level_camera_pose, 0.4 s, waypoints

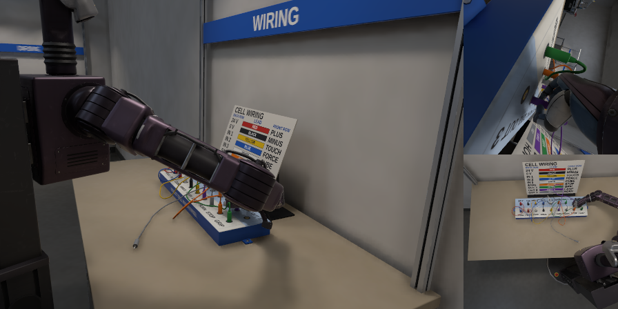R 28 421 1003, 4 46 89, -100 0 5, 1, tips 12 29 89, 15 47 91, 6 38 53, -9 36 47, -18 35 43. Base. Camera 481, 1 25 97, 100 -3 0
R507605501504546589400500505001t500500500i500500500m500500500r500500500l500500500 B500500500

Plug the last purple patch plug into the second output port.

R507604501504547588400500505000t506518490i504482487
